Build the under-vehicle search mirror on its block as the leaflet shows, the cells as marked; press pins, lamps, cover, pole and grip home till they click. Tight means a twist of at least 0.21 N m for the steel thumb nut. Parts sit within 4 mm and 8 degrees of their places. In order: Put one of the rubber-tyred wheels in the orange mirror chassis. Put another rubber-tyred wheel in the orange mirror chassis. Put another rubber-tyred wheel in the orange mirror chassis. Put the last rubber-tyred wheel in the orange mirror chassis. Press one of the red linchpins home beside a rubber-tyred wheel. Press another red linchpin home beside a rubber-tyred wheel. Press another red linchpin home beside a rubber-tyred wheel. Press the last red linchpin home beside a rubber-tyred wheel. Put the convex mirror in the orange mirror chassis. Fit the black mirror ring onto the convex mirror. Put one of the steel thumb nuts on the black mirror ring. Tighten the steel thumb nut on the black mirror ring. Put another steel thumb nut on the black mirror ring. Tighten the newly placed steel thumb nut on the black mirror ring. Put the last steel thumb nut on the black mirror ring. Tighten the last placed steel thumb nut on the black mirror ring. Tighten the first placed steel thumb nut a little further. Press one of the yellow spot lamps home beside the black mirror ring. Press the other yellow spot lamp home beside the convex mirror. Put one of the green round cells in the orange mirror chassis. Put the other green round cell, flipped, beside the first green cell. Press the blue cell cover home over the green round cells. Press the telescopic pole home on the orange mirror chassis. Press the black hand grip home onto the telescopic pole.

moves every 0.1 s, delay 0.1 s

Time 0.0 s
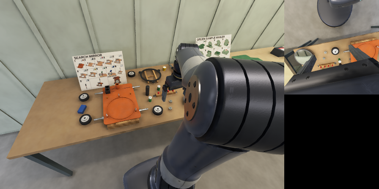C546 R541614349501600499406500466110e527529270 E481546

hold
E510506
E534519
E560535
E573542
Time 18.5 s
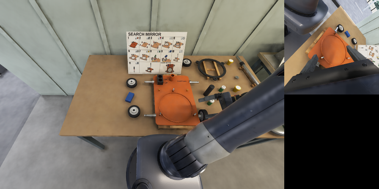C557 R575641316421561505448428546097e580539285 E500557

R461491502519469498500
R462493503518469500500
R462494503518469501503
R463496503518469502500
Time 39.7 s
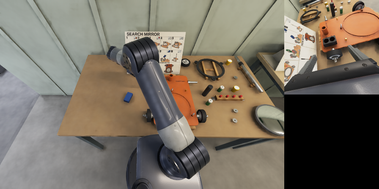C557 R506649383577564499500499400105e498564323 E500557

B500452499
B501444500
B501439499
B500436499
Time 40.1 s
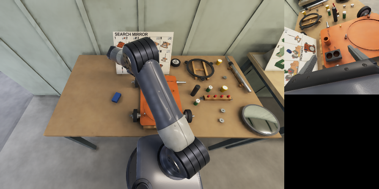C557 R506648383577564499500499400105e496565323 E500557

B500435499
B500435499
B500438499
B500444499
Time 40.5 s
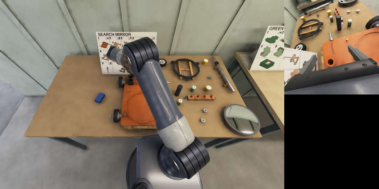C557 R506649383577564499500499400105e496565323 E500557

B501452499
B501460499
B500470500
B500482500
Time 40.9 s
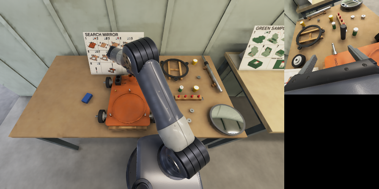C557 R506649383576564499500499400105e497565323 E500557

B500493500
hold
hold
hold
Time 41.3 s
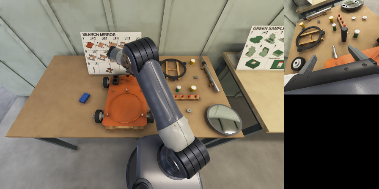C557 R506649383577564499500499400105e499564324 E500557

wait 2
R510508513503503509500
R518516526505506519500
R520521535508508527500
R515523538511510531500
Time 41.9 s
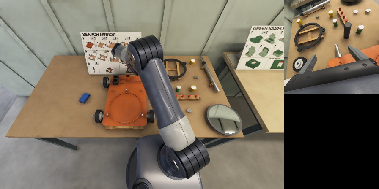C557 R510652388567574498495502400105e504564326 E500557

R510519539514512532500
R505513540516513532500
R501507541517514531500
R500502543517516530500
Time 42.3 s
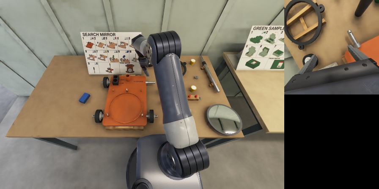C557 R514660405527596506475513404105e519562331 E500557

R501497544518518528500
R503494544518519527500
R506492544517520527500
R508493543517521526500
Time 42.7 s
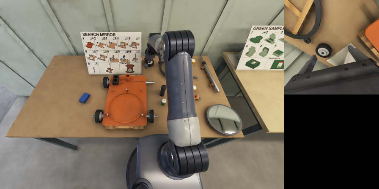C557 R514660424490595529444519419105e530563333 E500557

R506500538514521524500
R501510530510519522500
R495517517505513516500
R490520505501506509500
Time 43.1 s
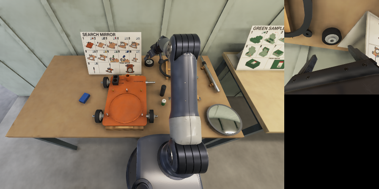C557 R516660441471580552417507444105e536569338 E500557

R491513499
R496505499500500501500
hold
hold
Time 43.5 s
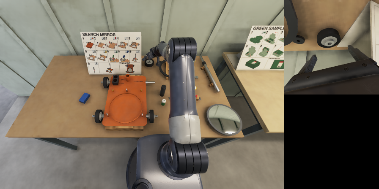C557 R513666442468577555414501449105e536573340 E500557

R500510498
R500520497500500501500
R500525497
R501524499
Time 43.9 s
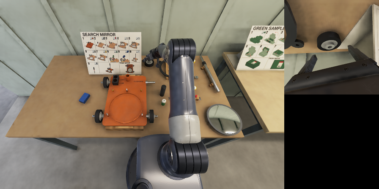C557 R513670441467577554414500449105e536575341 E500557

R500522499
R500517499
R500509500
hold
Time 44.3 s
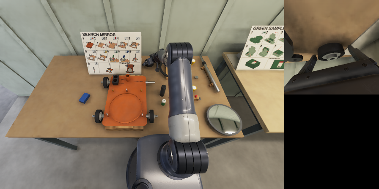C557 R513679441467577555414500449105e536580343 E500557

hold
R500499499500500500460
R500500499500500500460
R500500499500500500460
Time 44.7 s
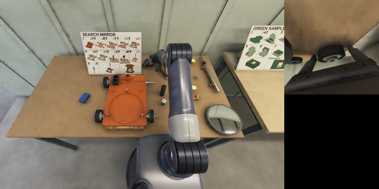C557 R513680441467577554414500449100e536581344 E500557

R500500499500500500466
hold
hold
R501500500
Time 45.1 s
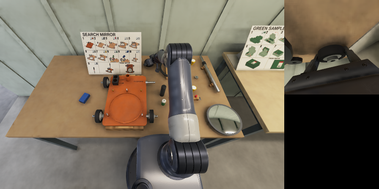C557 R513680441467577554414500449079e536581344 E500557

hold
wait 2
R500485498499501500500
R501468497498502500500
R504453491493507502500
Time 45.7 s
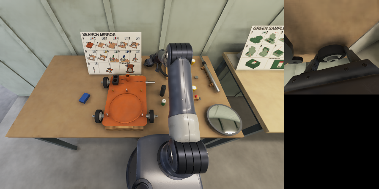C557 R513678441467578554414499449079e536579343 E500557

R506448484486513504500
R508452478481519505500
R510462474477523505500
R510471472475525506500
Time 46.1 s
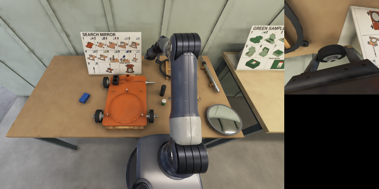C557 R516657435473585545407487467079e536565335 E500557

R510478472475525506500
R509485472475524506500
R508487471475524507500
R508490471475524507500
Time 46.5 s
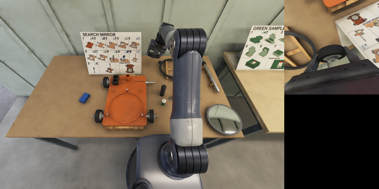C557 R520647423477595521404475510079e537561332 E500557

R507493471475525507500
R507496471475525507500
R506497471475524507500
R506499472475524507500
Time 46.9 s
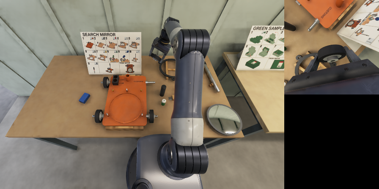C557 R523644411471596495418478553079e540562333 E500557

R506501472475524507500
R506503473475524507500
R505506473475524507500
R505509474475524507500
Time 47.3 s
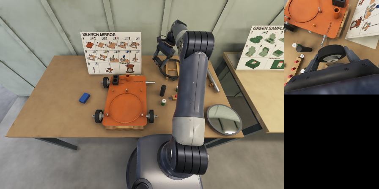C557 R525644399457586474445497584079e545564335 E500557

R505512475476524507500
R505518475476524507500
R505524476477523506500
R505532480480520505500
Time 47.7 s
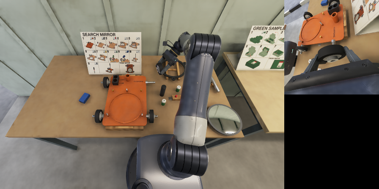C557 R528649388437569465478527594079e552567336 E500557

R504537485484516504500
R502535490489510503500
R501526495495505502500
R501514498
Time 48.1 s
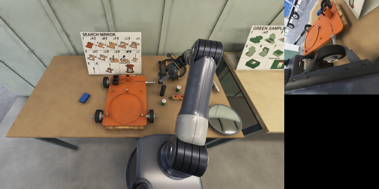C557 R529664381425556466498549587079e558575339 E500557

R500504499
hold
hold
R496510499500500499500
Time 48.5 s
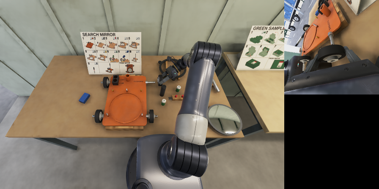C557 R529667381424556467499550586079e559577340 E500557

R491519498
R488515498
R489504500500501500500
R493500500
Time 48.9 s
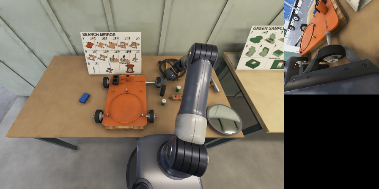C557 R526672380424556466499550586079e558580341 E500557

hold
hold
R489500500
R478500500
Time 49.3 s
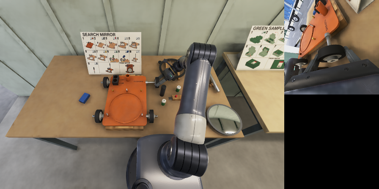C557 R524672380424556467500551586079e557579341 E500557

R474500499
R476500499
R482500500
R488500500
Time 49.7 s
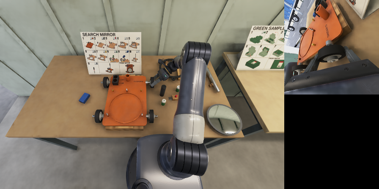C557 R514673380424556467500551586079e551578342 E500557

R494500500
R498500499
hold
hold
R500500499
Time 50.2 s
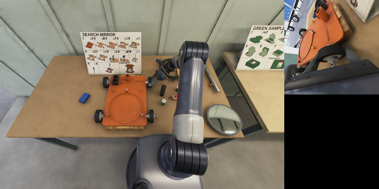C557 R511672380424556467500550586079e549578342 E500557

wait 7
R500500499500500500515
hold
hold
hold
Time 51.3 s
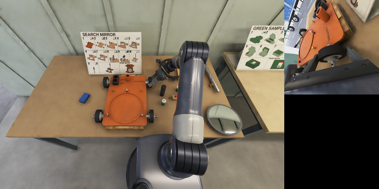C557 R511672380424556467500551586092e549578342 E500557

hold
hold
R511492505
R522483509500499500500
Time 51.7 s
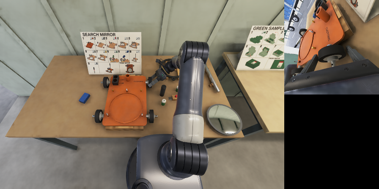C557 R511672380424556467500551586094e549578342 E500557

R528475508501498499500
R529472503504495498489
R534472491510487494500
R539475479515479491481
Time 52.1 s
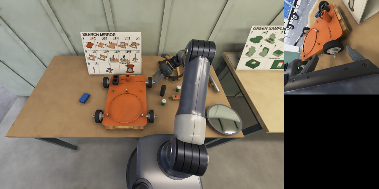C557 R522663383426558466498548588092e554574339 E500557

R541483474518476489500
R543491473519474489490
R543497474519473489500
R543500475519474488490
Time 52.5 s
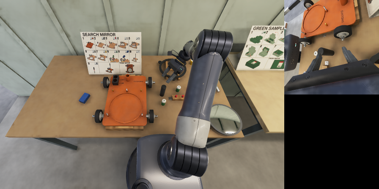C557 R540655374448577462472527592065e555560329 E500557

R543503475520474488500
R543505475520473488489
R543508476519474488500
R543511478519474488492
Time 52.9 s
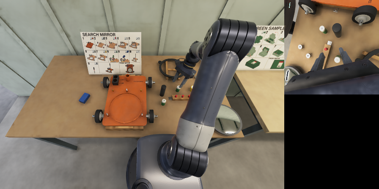C557 R558656364475593472441508580046e555547317 E500557

R539515480517476489500
R533518483515480490497
R523520487511485493500
R514519492507491496500
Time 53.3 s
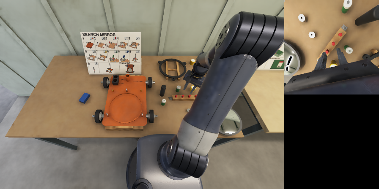C557 R575661355496600493417501556035e557540307 E500557

R506512497503496498500
hold
R500501500
hold
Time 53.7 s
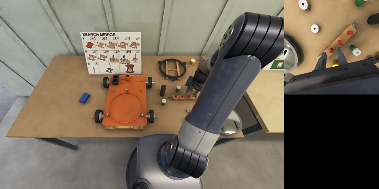C557 R579666353500600499413501549035e559540307 E500557

hold
hold
hold
R499501500
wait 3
R501510499
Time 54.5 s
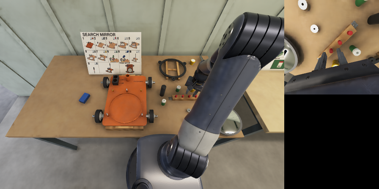C557 R578667354500600499413501549035e559541307 E500557

R502518498501500500500
R502519498
R501515499
R500509500
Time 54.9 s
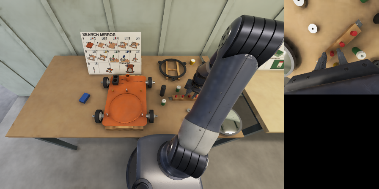C557 R579673353500600499413500549035e561543310 E500557

hold
hold
R500500500500500500465
hold
hold
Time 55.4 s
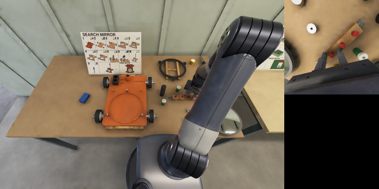C557 R579674353500600499413500549033e561544311 E500557

hold
hold
hold
hold
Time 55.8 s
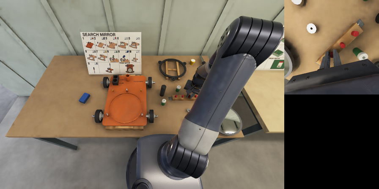C557 R579674353500600499413500549013e561544311 E500557

hold
R500487499
R498474498500498500500
R489471493500489500500
R479475487500478500500
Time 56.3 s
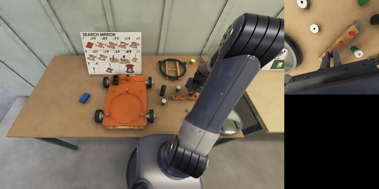C557 R578667353500600500411500546013e560541308 E500557

R472482482500471500500
R469487480499467500500
R467491479499466500500
R467493479500466501500
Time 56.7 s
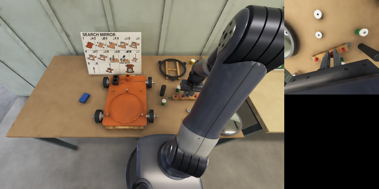C557 R566659345501600499400501503013e551534297 E500557

R467494479500465501500
R467494479500465501500
R466495479500466500500
R466496479500466500500
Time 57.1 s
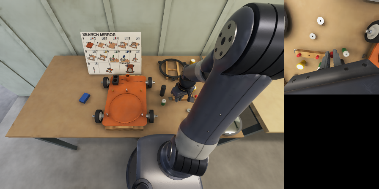C557 R552657335500600500412500452013e544530288 E500557

R467497479499465501500
R468499479499465501500
R467500479500465501500
R467501479500466501500
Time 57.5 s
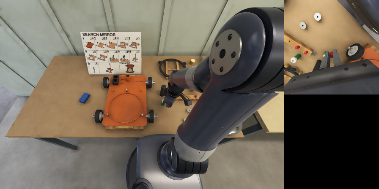C557 R537655326501600499449500414013e539527280 E500557

R470502481500469501500
R473505484500473500500
R479508487500479500500
R486509491499485501500
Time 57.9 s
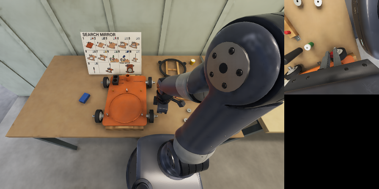C557 R525657318501600500491500400013e536526275 E500557

R493506495499492501500
hold
hold
hold
R501507501
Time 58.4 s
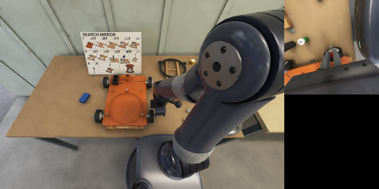C557 R522659316500600499502499400013e534527276 E500557

R502513502
R502514502
R501512500
R500508499
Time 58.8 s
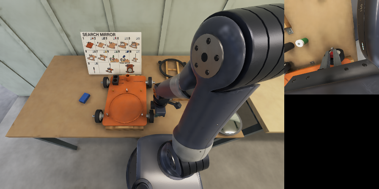C557 R523663317501600499501499400013e533528282 E500557

hold
hold
hold
R499496500501501501500
R499491500
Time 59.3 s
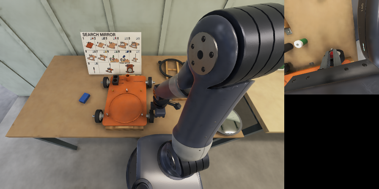C557 R523664317501600499501499400013e532529284 E500557

R499488501
R500489500
R500494500
hold
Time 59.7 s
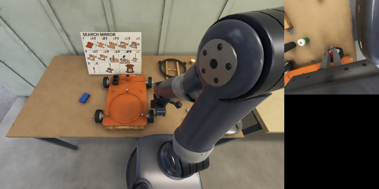C557 R522659317500600500501500400013e534527278 E500557

R500500500
hold
R500501500
R500506500500499500500
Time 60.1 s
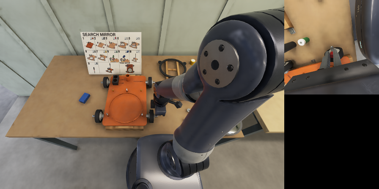C557 R522659317500600500501500400013e534527277 E500557

R500511500
R500513500499499499500
R500512500
R501509500500500500500
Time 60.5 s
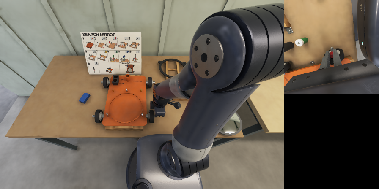C557 R522663317501600499502499400013e533528282 E500557

hold
R501509500
hold
R501508500
R501502499501500499500
